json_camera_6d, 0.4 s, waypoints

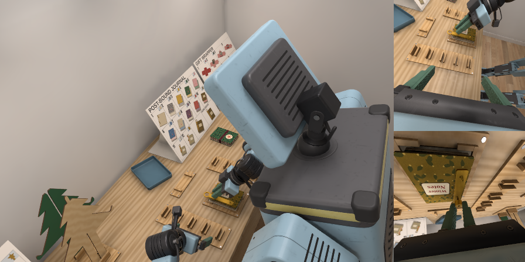R 73 243 1263, -57 57 60, -17 63 -76, 15. L -13 334 1050, 38 14 92, 89 24 -40, 110. Base. Camera 1056, -7 -77 -64
{"right": {"position": [0.073, 0.243, 1.263], "rotation": [0.806, 0.529, 0.265, -0.166, 0.632, -0.757], "gripper": 0.015}, "left": {"position": [-0.013, 0.334, 1.050], "rotation": [0.271, -0.962, 0.031, 0.886, 0.237, -0.399], "gripper": 0.110}, "base": [0.000, 0.000, 0.000]}

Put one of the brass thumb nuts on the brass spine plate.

{"right": {"position": [0.073, 0.250, 1.270], "rotation": [0.806, 0.530, 0.265, -0.166, 0.632, -0.757], "gripper": 0.000}, "left": {"position": [-0.013, 0.334, 1.050], "rotation": [0.271, -0.962, 0.031, 0.886, 0.237, -0.399], "gripper": 0.110}, "base": [0.000, 0.000, 0.000]}
